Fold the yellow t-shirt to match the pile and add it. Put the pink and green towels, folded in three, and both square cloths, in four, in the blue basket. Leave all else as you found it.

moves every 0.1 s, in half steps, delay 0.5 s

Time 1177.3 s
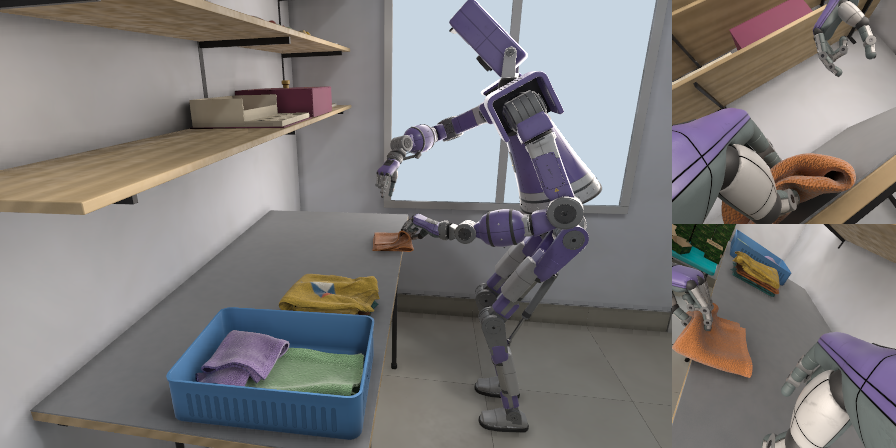C518 R546602668489598486441482422027t515518624i515577626m507543575r490540566e624550738 L556626613435568534560574469000t516463623i516443624m506455563r489457556e663591554

R493486514496502505500 L485460505488494474500e455518514
R493486514496502505500 L483458507488494474500e435520504
R493486513495500502500 L482460504488492474500e425520514
R493486514495502502500 L480458503489492473500e420520527
R495486515496502505500 L481458506492494476500e411514523
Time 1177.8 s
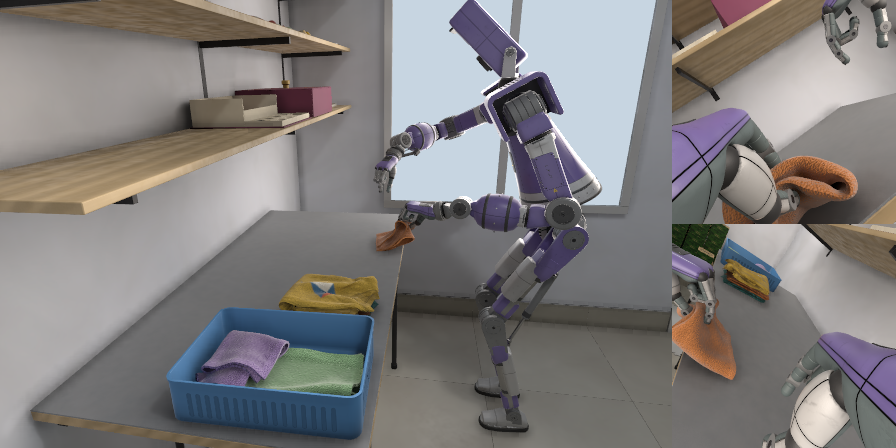C518 R544599672486597482440477423027t515518624i515577626m507543575r490540566e626549739 L553616613449582524575557466000t516464623i516443624m506455563r489457556e660593558

R495488515496502505500 L479458505493494478500e404506514
R493488513495502502500 L478456503493492478500e401502522
R493484514495502502500 L473452503494492476500e398496536
R495488515495500502500 L473452505494492476500e393488532
R494486517496500505500 L473452503493492478500e393476521
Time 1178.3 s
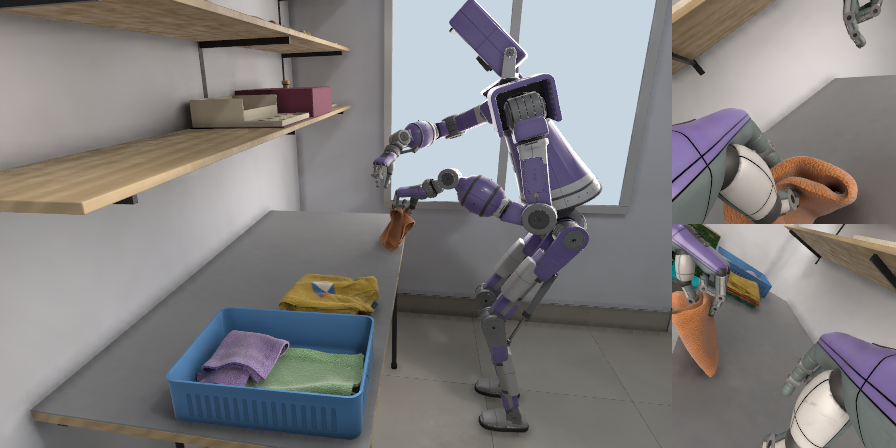C518 R542595676482596478440471426027t515518624i515577626m507543575r490540566e628548741 L549605614468594513588534467000t516464623i516444624m506455563r489457556e640598562

R493486514496502505500 L474454501493492478500e398470523
R493486514494502504500 L473454503493494478500e403464523
R493488513495502502500 L475460504493494478500e411460517
R495486515495502502500 L475460504495494479500e416454508
R495486515496502505500 L479464505495494479500e406430460
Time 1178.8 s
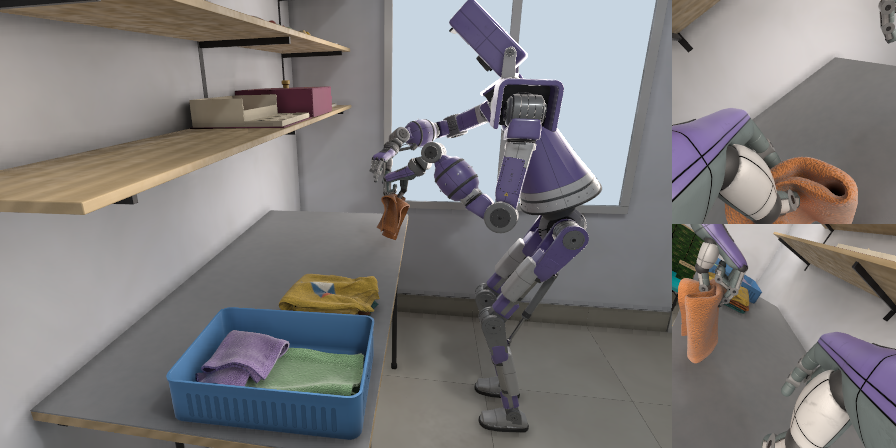C518 R540591680479594474440466427027t515518624i515577626m507543575r490540566e630548742 L543593615487599506595514472000t515464624i517444624m506455563r489457556e613596568

R493488513497502503500 L482474502495492479500e412418432
R495492507497500501500 L489488494e447442451
L497498497499498496500e485480484
L502500501
hold
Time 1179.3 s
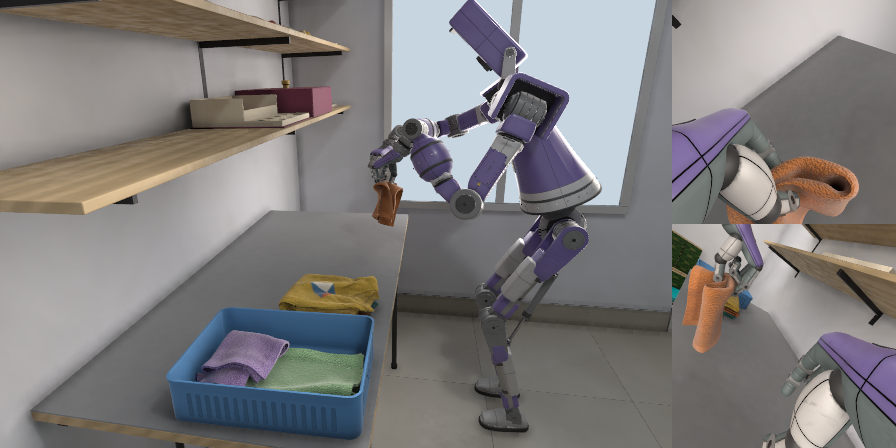C518 R538587683475592470440461430027t515518624i515577626m507543575r490540566e632548742 L537582616506600500597494477000t515465624i517444624m506455563r489457556e589583568

hold
hold
hold
hold
hold
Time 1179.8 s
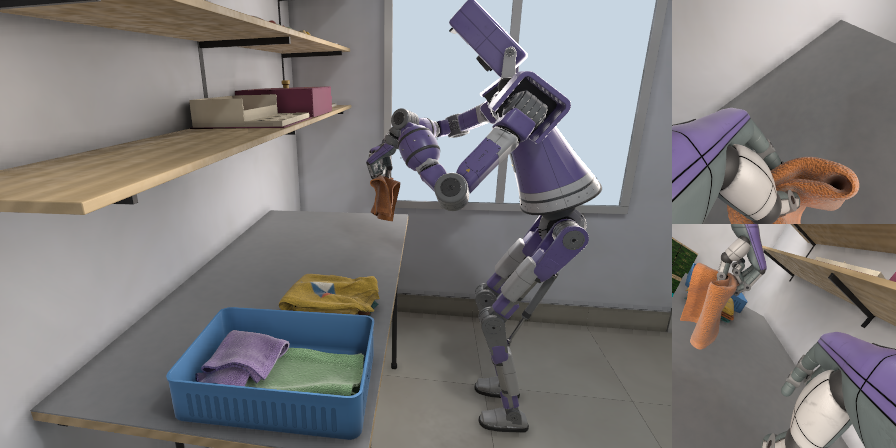C518 R537586685474591469440459431027t515518624i515577626m507543575r490540566e632548742 L536579616514599497597486481000t515465624i517444624m506455563r489457556e582576562

hold
hold
hold
hold
hold
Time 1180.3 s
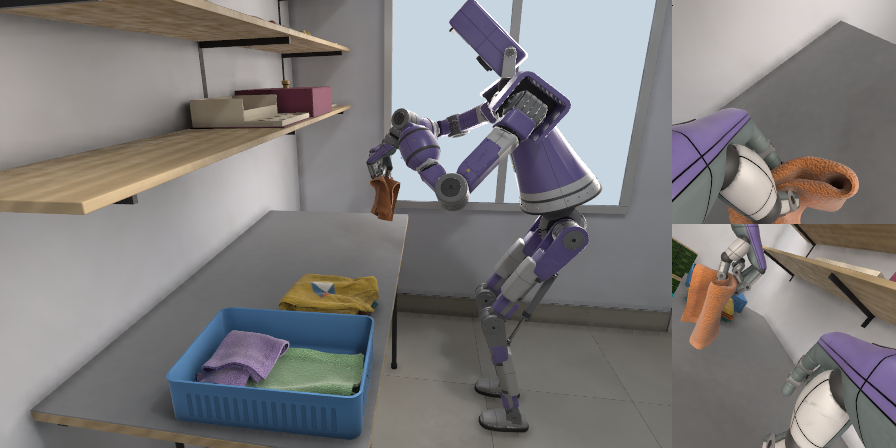C518 R537586685474591469440459431027t515518624i515577626m507543575r490540566e632548742 L536580616513599497597486481000t515465624i517444624m506455563r489457556e582576562

hold
hold
R505498498500494500500 L497494501499498502500e495494496
R511496493500488500500 L495486502501498504500e491488490
R512496491500486500500 L493484502502498507500e490486488
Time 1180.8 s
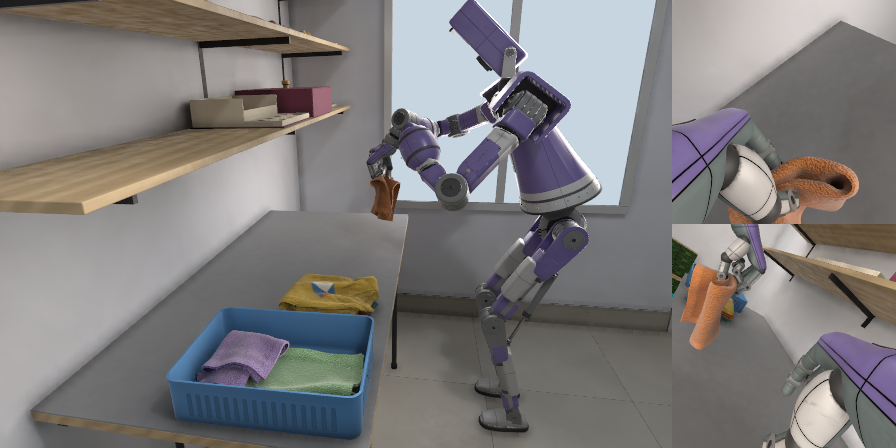C518 R537586685474591469440459431027t515518624i515577626m507543575r490540566e632548742 L536580616513599498597486481000t515465624i517444624m506455563r489457556e582576562

R512496491500484500500 L493484502502498507500e490486488
R513496494500484500500 L493484502502498507500e490486488
R513496494500486500500 L493484502502498507500e491484488
R513496494500486500500 L493484502502498507500e491484488
R511496493500486500500 L493484502502498507500e491484490
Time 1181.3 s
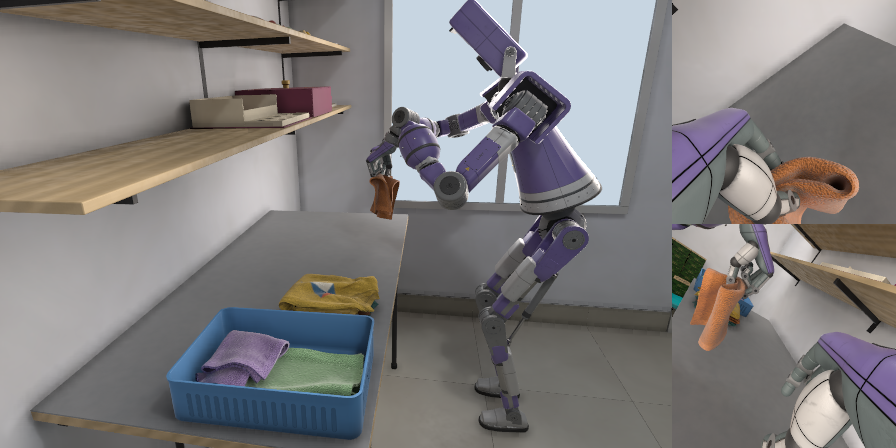C518 R539585684476591467445459427027t515518624i515577626m507543575r490540566e631548742 L535577616510599498598489482000t515465624i517444624m506455563r489457556e581574561

R512498491500484500500 L495486502502498507500e491486490
R511496493500486500500 L495486502502498507500e491486490
R508496496500492500500 L496490501
R503498499
hold
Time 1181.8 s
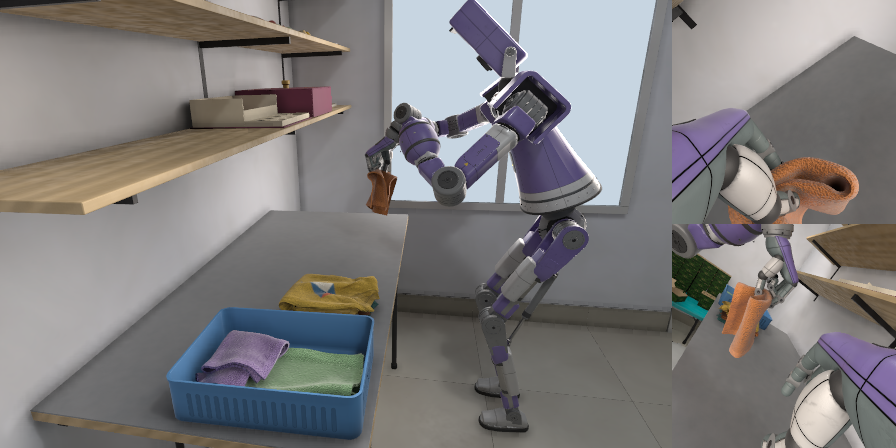C518 R543584682480591464456459420027t515518624i515577626m507543575r490540566e630549741 L533573616504600500599496484000t515465624i517444624m506455563r489457556e578570558

hold
hold
hold
B500501500
B500503500
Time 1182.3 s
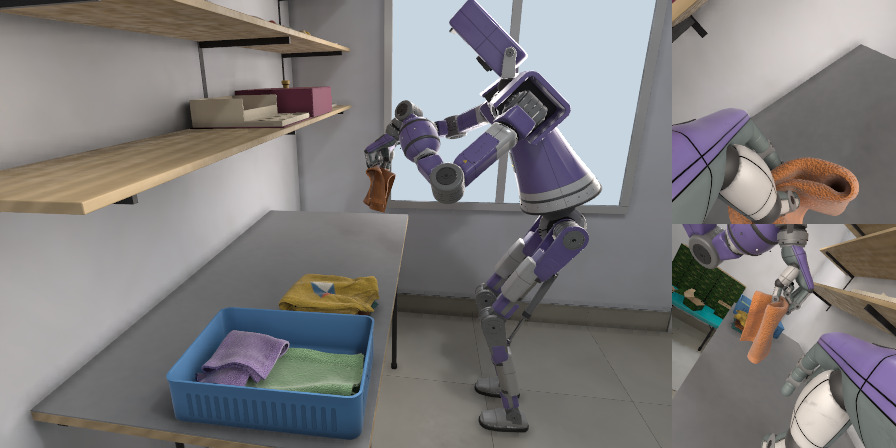C518 R544584681482591463461459417027t515518624i515577626m507543575r490540566e629549741 L532571617501600500599500485000t515465624i517444624m506455563r489457556e577568556

L500500500 B500505500
B499507500
B499509500
B500511500
B500513500
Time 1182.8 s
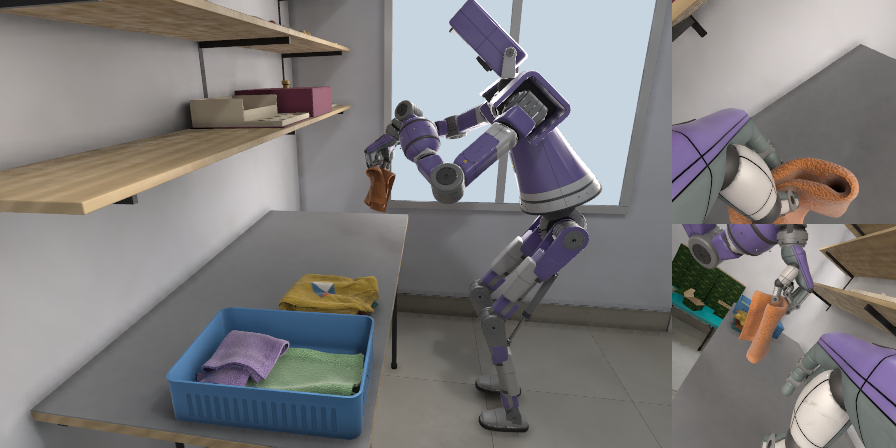C518 R544584680482591463461459417027t515518624i515577626m507543575r490540566e629549740 L532571616501600500599499485000t515465624i517444624m506455563r489457556e577568556

B500515500
B500516500
B499518500
B499519499
B499521499
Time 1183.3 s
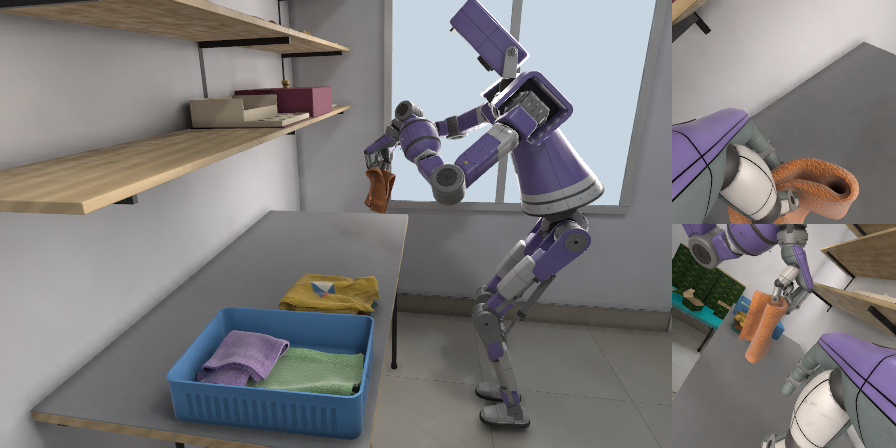C518 R543584675482591463461459417027t515518624i515577626m507543575r490540566e628549735 L531571611501600500599499485000t515465624i517444624m506455563r489457556e576568551

B500523500
B500525500
B500527500
B499527500
B499528500
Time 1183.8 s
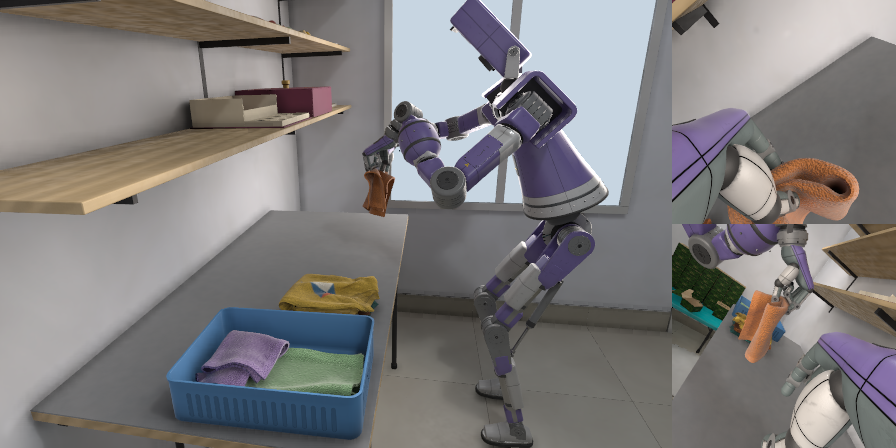C518 R542584666482591463461459417027t515518624i515577626m507543575r490540566e627549726 L529571602501600500599499485000t515465624i517444624m506455563r489457556e574568541

B499530499
B499532499
B499533500
B499534500
B499535500
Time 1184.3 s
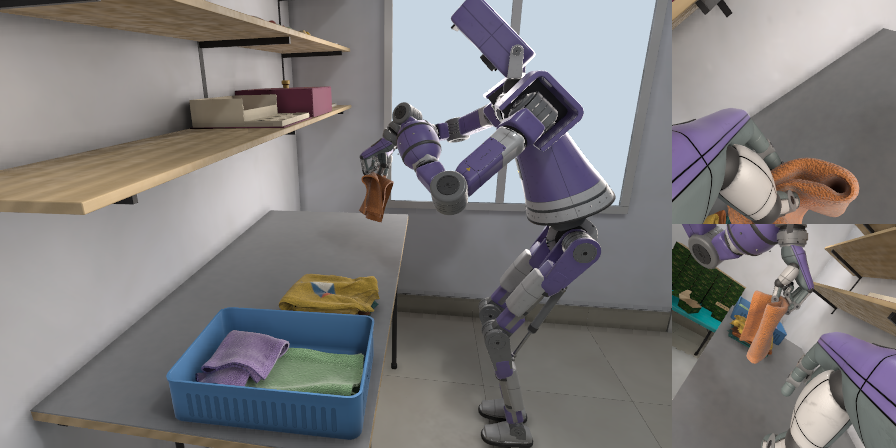C518 R539584652482591463461459417027t515518624i515577626m507543575r490540566e624549712 L526571588501600500599499485000t515465624i517444624m506455563r489457556e571568527

B499536499
B500537499
B500538500
B499539500
B499539500
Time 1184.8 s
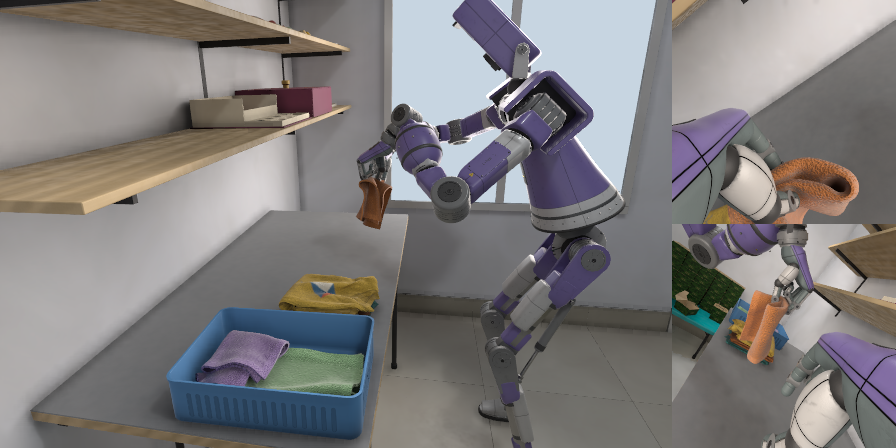C518 R536584634482591463461459417027t515518624i515577626m507543575r490540566e621549694 L523571571501600500599499484000t515465624i517444624m506455563r489457556e568568510

B499539499
B499540499
B499541500
B499542500
B499541500
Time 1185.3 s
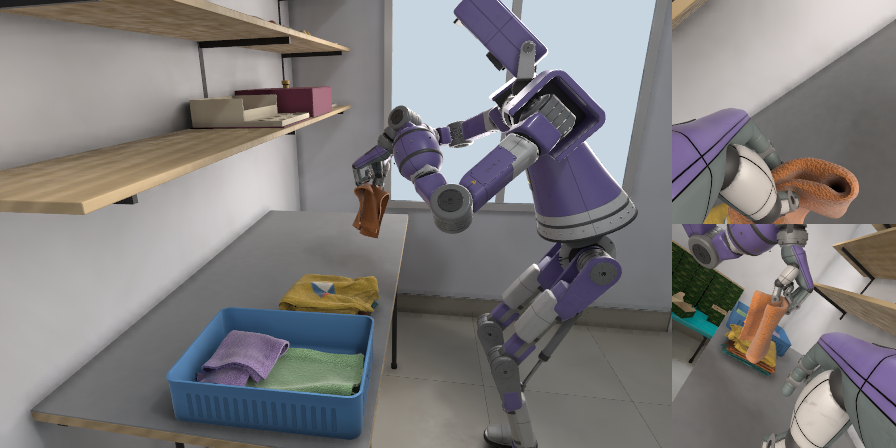C518 R532584614482591463461459417027t515518624i515577626m507543575r490540566e617549674 L519571551501600500599499484000t515465624i517444624m506455563r489457556e564568490

B499541499
B499541499
B499541500
B499541500
B499540500
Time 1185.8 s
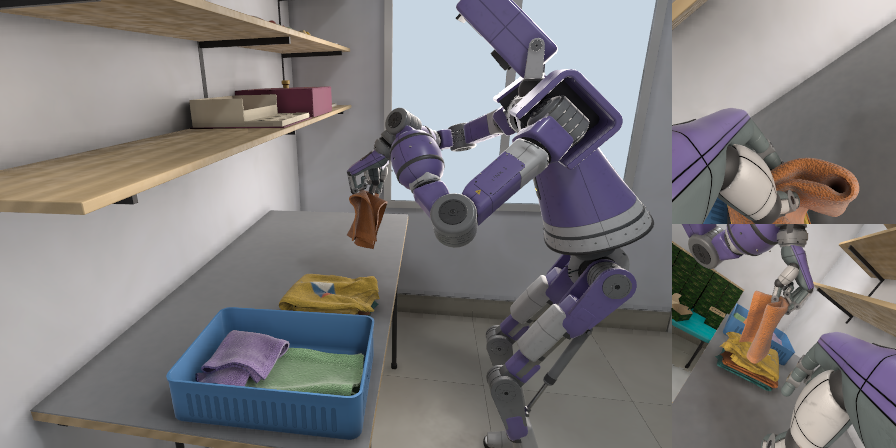C518 R528584593482591463461459417027t515518624i515577626m507543575r490540566e613549653 L514571529501600500599499484000t515465624i517444624m506455563r489457556e559568468

B499541499
B499541499
B499541499
B499540500
B499539500
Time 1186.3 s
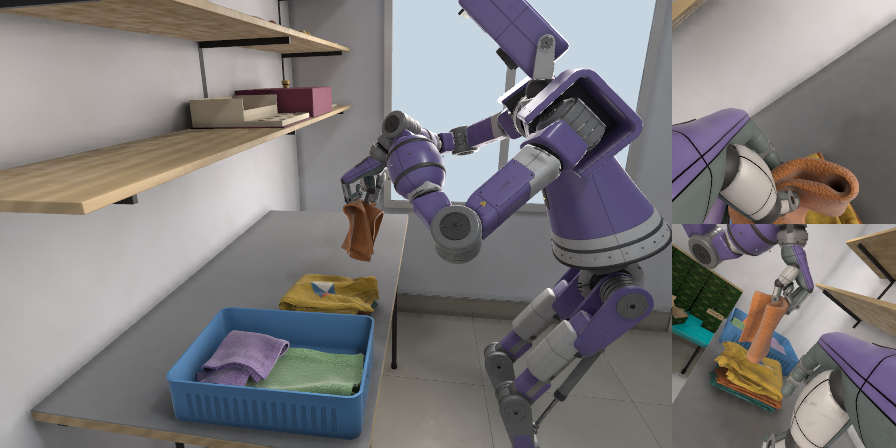C518 R523584572482591463461459418027t515518624i515577626m507543575r490540566e609549631 L510571508501600500599499484000t515465624i517444624m506455563r489457556e555568447

B499538500
B499537500
B499536500
B499536499
B499534499
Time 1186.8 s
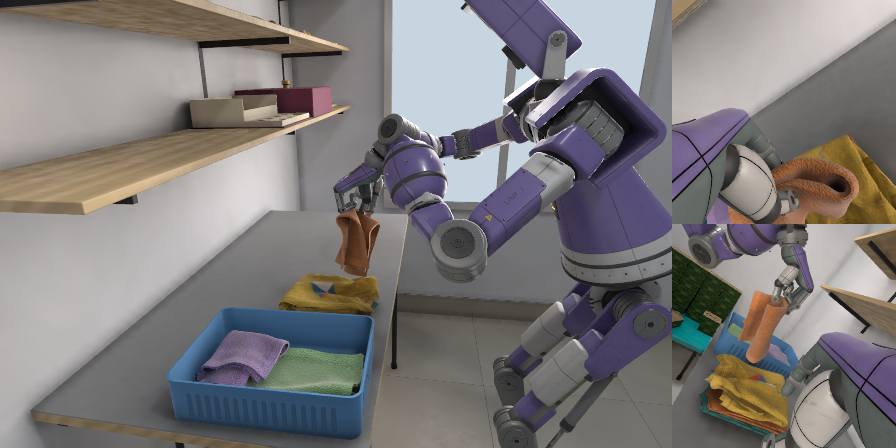C518 R519584551482591463461459418027t515518624i515577626m507543575r490540566e605549610 L506571487501600500599499484000t515465624i517444624m506455563r489457556e551568426

B499533500
B499532500
B499531500
B500529499
B500528499
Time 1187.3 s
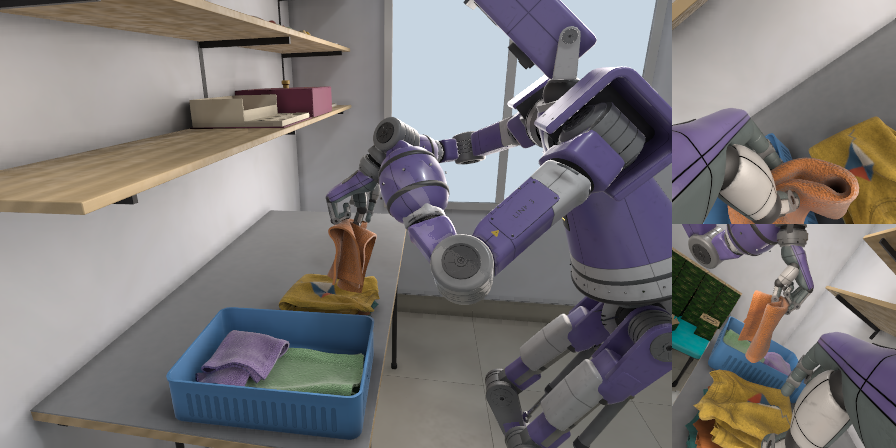C518 R516584532482591464460459418027t515518624i515577626m507543575r490540566e601549591 L502571468501600500599499484000t515465624i517444624m506455563r489457556e547568407

B499527500
B499525500
B499524500
B500522500
B500520500
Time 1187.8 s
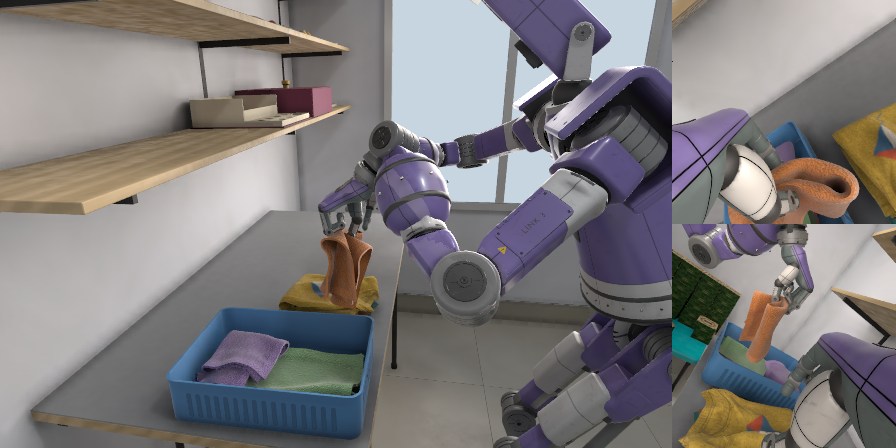C518 R512584516482591463460459418027t515518624i515577626m507543575r490540566e598549575 L499571453501600500599499483000t515465624i517444624m506455563r489457556e543568391

B500518500
B499517500
B499516500
B500513499
B500511499
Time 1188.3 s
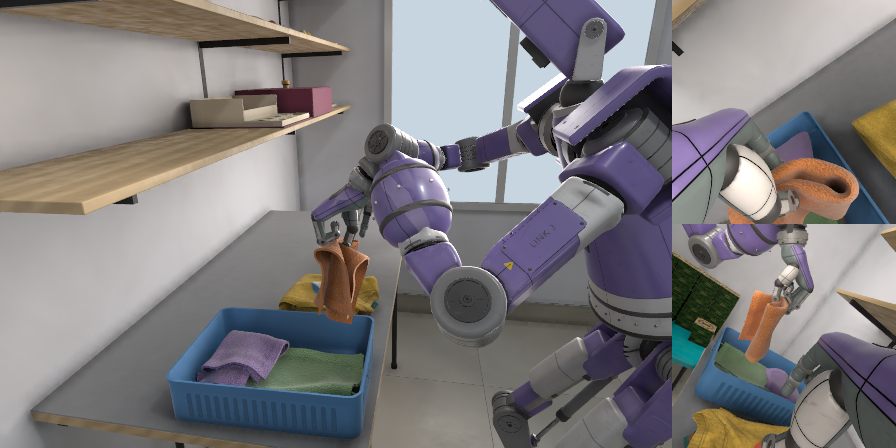C518 R510584504482591464460459418027t515518624i515577626m507543575r490540566e596549563 L496571440501600500599499484000t515465624i517444624m506455563r489457556e541568379

B500510500
B500508500
B500506500
B500504500
hold
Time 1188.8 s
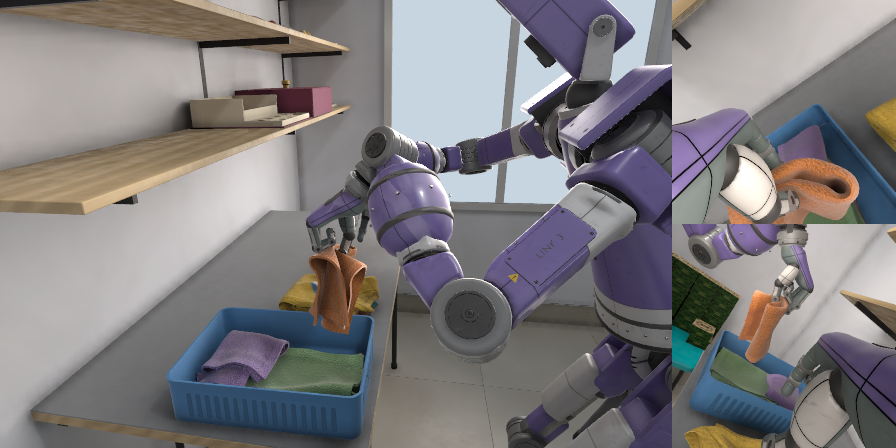C518 R508584496482591464460459418027t515518624i515577626m507543575r490540566e594549555 L495571433501600500599499483000t515465624i517444624m506455563r489457556e539568372

hold
hold
hold
hold
hold
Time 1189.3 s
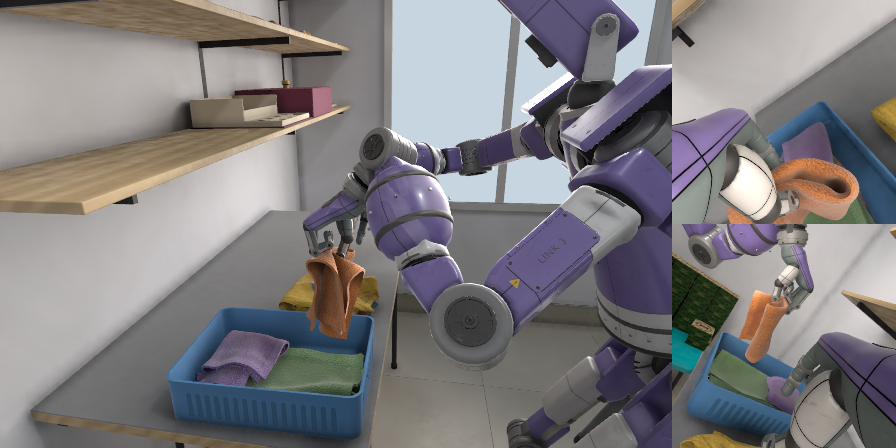C518 R508584493482591464460459418027t515518624i515577626m507543575r490540566e593549553 L494571430501600500599499483000t515465624i517444624m506455563r489457556e538568369

hold
hold
hold
hold
hold
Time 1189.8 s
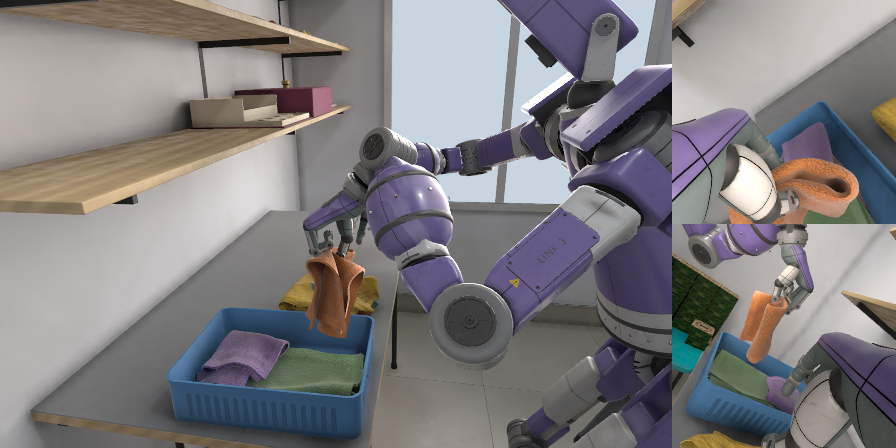C518 R508584494482591464460459418027t515518624i515577626m507543575r490540566e594549553 L494571430501600500599499483000t515465624i517444624m506455563r489457556e538568369

hold
hold
hold
hold
hold
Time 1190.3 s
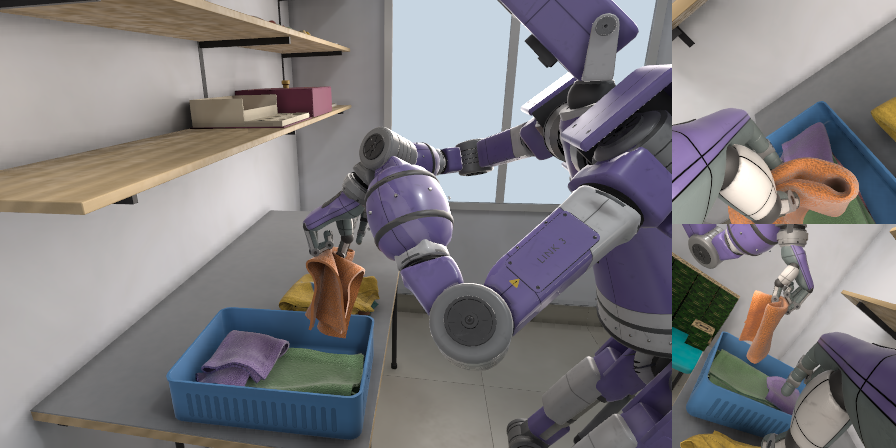C518 R508584494482591463460459418027t515518624i515577626m507543575r490540566e594549553 L494571430501600500599499483000t515465624i517444624m506455563r489457556e538568369

L503508499503502497500
L506518496504502495500e508500477
L509526493506504494500e510496465
L509528493506504494500e516502467
L511530493507504492500
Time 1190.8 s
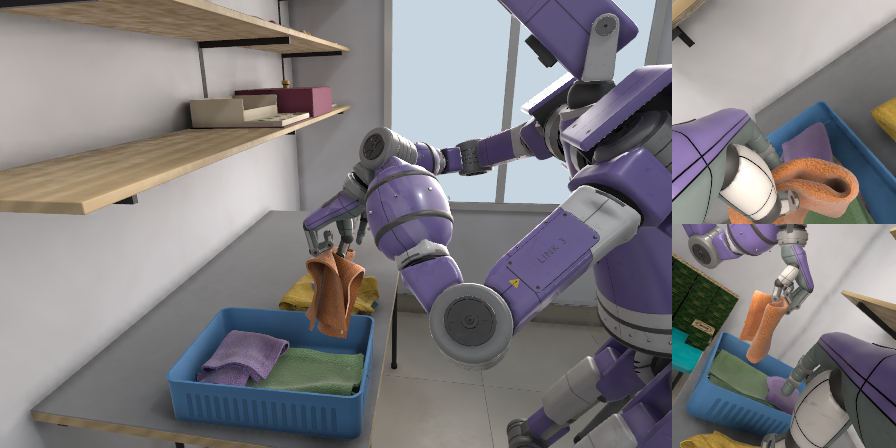C518 R508584494482591463460459418027t515518624i515577626m507543575r490540566e594549553 L494571430501600500599499483000t515465624i517444624m506455563r489457556e538568369

L511530493507504492500
L509532493506504494500
L508532494505504493500
L506528496505502493500
L501526496505502491500
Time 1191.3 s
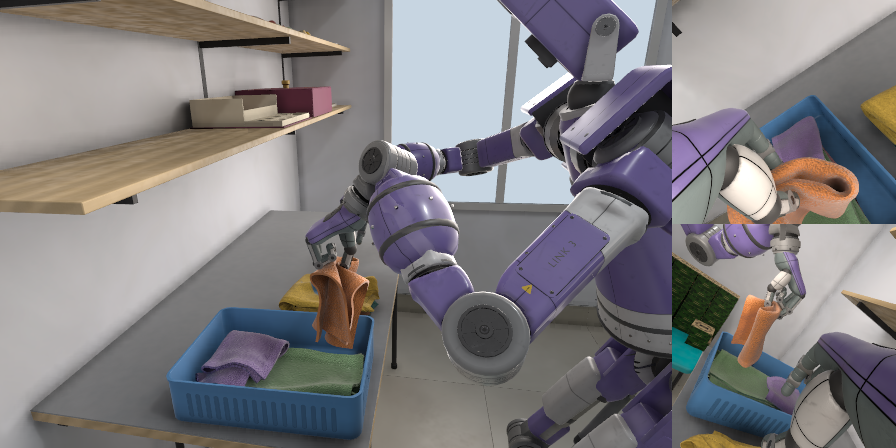C518 R508583494482591464460459418027t515518624i515577626m507543575r490540566e594549553 L497578429506600505598495480000t515465624i517444624m506455563r489457556e542569362

L499522497503502486500
L494520500499500480500
L491518501496500475500
L489518502494500475500
L486516503494500475500
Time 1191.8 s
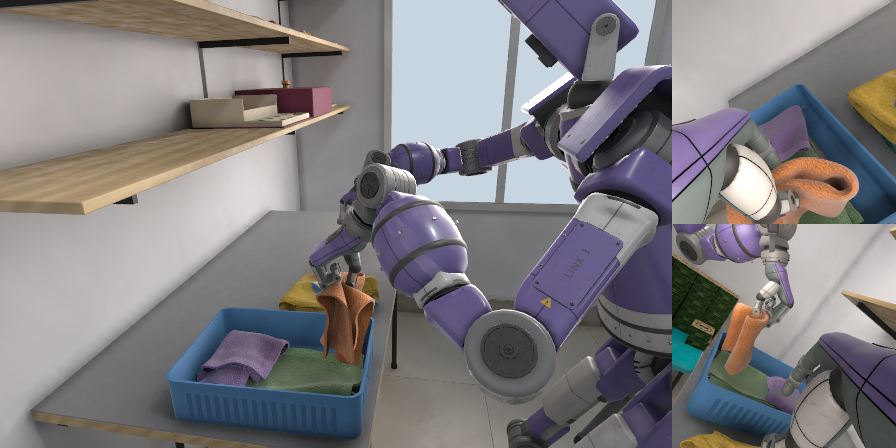C518 R508584494482591463460459418027t515518624i515577626m507543575r490540566e594549553 L499586428513599510597489477000t515465624i517444624m506455563r489457556e547572359

L486518503495500477500
L484518503496500482500
L482518502496500488500
L480520503496500492500
L477522505496500492500
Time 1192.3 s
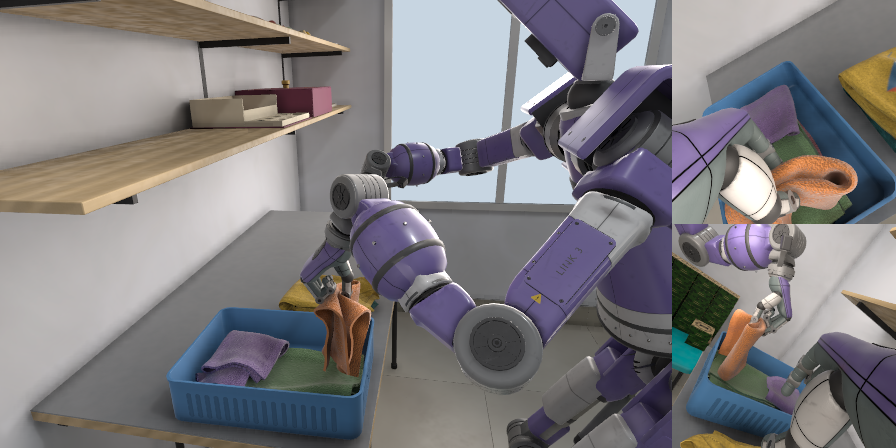C518 R508584494482591464460459418027t515518624i515577626m507543575r490540566e594549553 L497591428534594507592468477000t515465624i517445623m506455563r489457556e543571364

L475520506497500490500
L475518506497502490500
L480516503496502492500
L484512503496500492500
L491506501
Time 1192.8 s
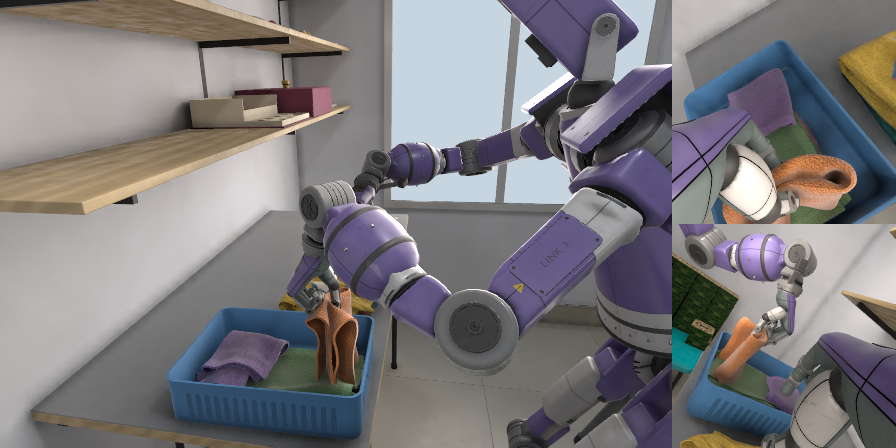C518 R508584494482591464460459418027t515518624i515577626m507543575r490540566e594549553 L492596428545589504588457479000t515465624i517445623m506455563r489457556e539569369

hold
hold
hold
hold
hold
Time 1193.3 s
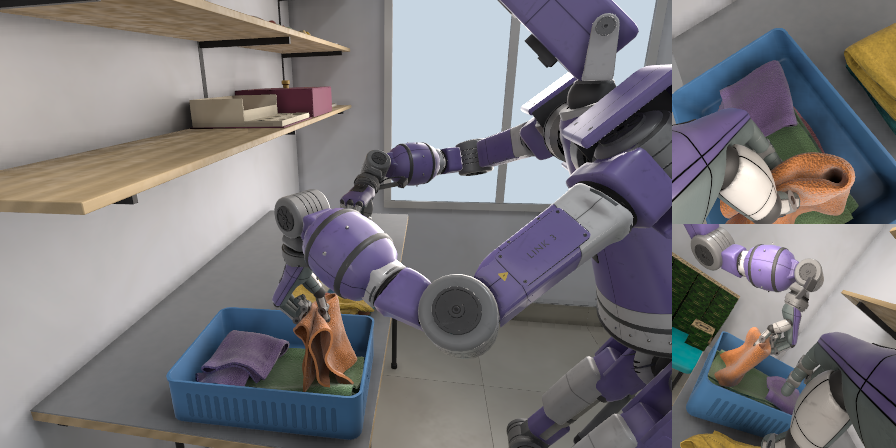C518 R508584494482591464460459418027t515518624i515577626m507543575r490540566e594549553 L488599429552585502584449479000t515465624i517445623m506455563r489457556e536567375

hold
L493506502
L487514502497502501500
L484518503
L482520502
L480522503
L480522503497502501500
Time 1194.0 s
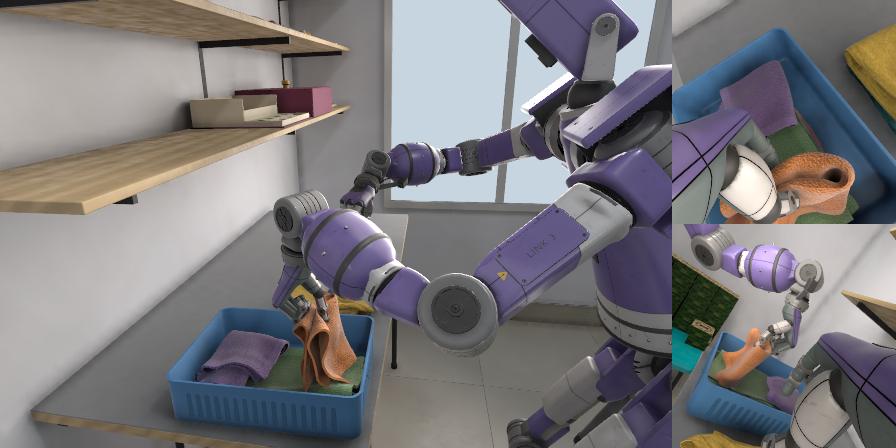C518 R508584494482591463460459418027t515518624i515577626m507543575r490540566e594549553 L487600429552586502584450480000t515465624i517445623m506455563r489457556e536567375

L482520504
L484520503497502501500
L486522503
L489522502499500504500
L489520502499500504500
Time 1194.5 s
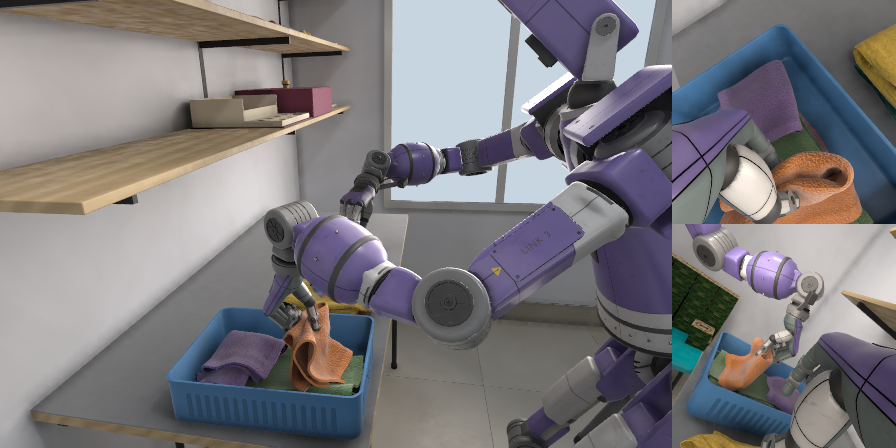C518 R508584494482591464460459418027t515518624i515577626m507543575r490540566e594549553 L482605430551586499584450479000t515465624i517445623m506455563r489457556e535566378

L489522502499502504500
L489520502499502504500
L491520501
L493516502499500504500
L493512502
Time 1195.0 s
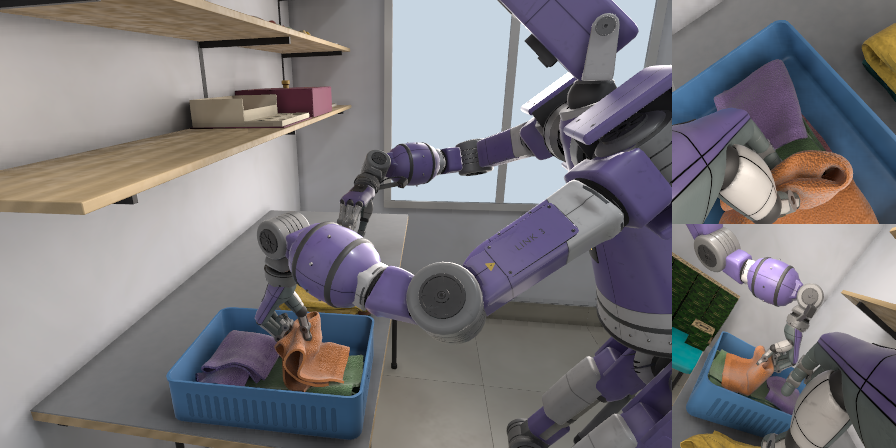C518 R508584494482591464460459418027t515518624i515577626m507543575r490540566e594549553 L478611431550587498585451479000t515465624i517445623m506455563r489457556e534566381

L496508501
hold
hold
hold
L500498500501502504500
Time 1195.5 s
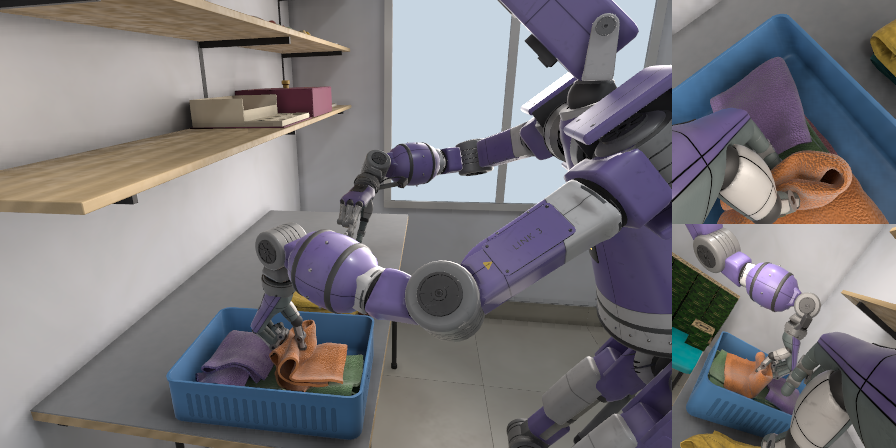C518 R508584494482591464460459418027t515518624i515577626m507543575r490540566e594549553 L476615431547588496586453479000t515465624i517445623m506455563r489457556e534566383

L499498502501502509500i502514495
L497498501502500511500t501487496i501509497m500500502r501501502
L497498501503500510500t501497499i500499500m500501504r501501505
L498498499503500510500t500507500i499490501m500501509r501504508
L498498499502500511500t500504500i499493501m500501506r500502508
L498498499502500511500t500510501i499489501
